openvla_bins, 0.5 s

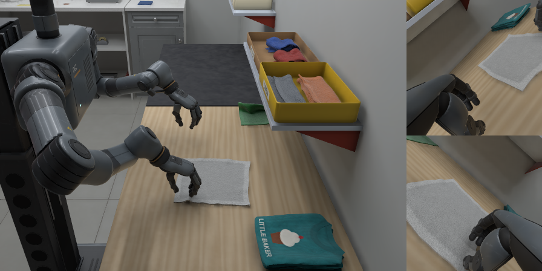R -62 165 1162, 4 86 51, 100 -7 4, 29, tips 17 24 124, 26 70 125, 6 70 125, -15 70 121. L -64 -45 1424, 3 86 50, -96 -12 27, 29, tips 17 -24 123, 26 -69 125, 6 -69 124, -15 -70 121. Base. Camera 782, 0 -86 -51

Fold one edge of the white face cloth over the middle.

121 127 130 129 134 129 78 128 128 128 128 128 128 128 128 128 128 128 128 128 178 82 127 118 121 77 128 128 128 128 128 128 128 128 128 128 128 128 128 128 128
